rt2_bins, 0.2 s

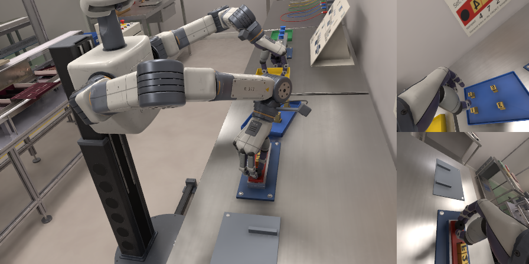R 523 -240 57, -2 1 -100, -50 -86 0, 20, tips 15 27 124, 23 62 125, 6 62 125, -10 42 56, -22 42 51. L 542 177 161, 0 1 -100, -100 1 0, 22, tips 15 -21 124, 15 -73 125, 6 -43 74, -10 -40 66, -21 -39 60. Base. Camera 640 -942 612, -30 81 -51, 95 27 -14

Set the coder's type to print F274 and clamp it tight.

0 128 128 128 128 129 93 242 128 128 128 128 128 128 128 128 128 128 128 128 128 128 128 128 128 128 128 128 128 197 128 128 128 128 128 128 128 128 128 128 128 128 128 128 128 128 128 128
